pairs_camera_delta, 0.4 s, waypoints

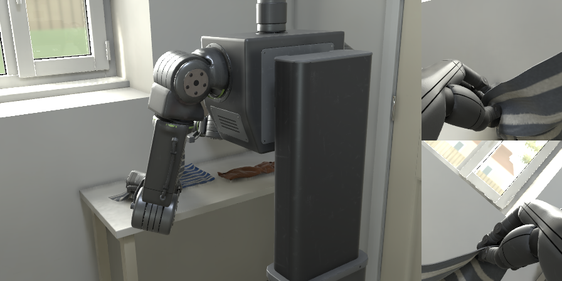R -121 -23 1485, -48 53 70, -50 -82 27, 0, tips 13 34 105, 20 41 105, 4 41 106, -11 39 102, -23 40 92. L -231 142 1466, -13 38 92, 93 37 -2, 0, tips 14 -40 102, 19 -49 106, 3 -47 104, -11 -44 102, -23 -46 92. Base. Camera 1420, -3 -96 -29

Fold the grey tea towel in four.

R: position x=+6 y=-5 z=-6 rotation rx=+1.7 ry=-0.4 rz=+1.3 thumb thumb_x=+2 thumb_y=+24 thumb_z=-11 index index_x=-4 index_y=-13 index_z=-7 middle middle_x=+0 middle_y=-8 middle_z=-4 ring ring_x=+0 ring_y=+0 ring_z=+0 little little_x=+0 little_y=+0 little_z=+0 | L: position x=-22 y=-35 z=-37 rotation rx=-2.9 ry=+3.4 rz=+15.8 thumb thumb_x=+1 thumb_y=-11 thumb_z=-5 index index_x=-2 index_y=+12 index_z=-4 middle middle_x=+1 middle_y=+4 middle_z=-1 ring ring_x=+0 ring_y=+1 ring_z=+0 little little_x=+0 little_y=+1 little_z=+0 | base forward=+0 left=+0 turn_left=+0.0
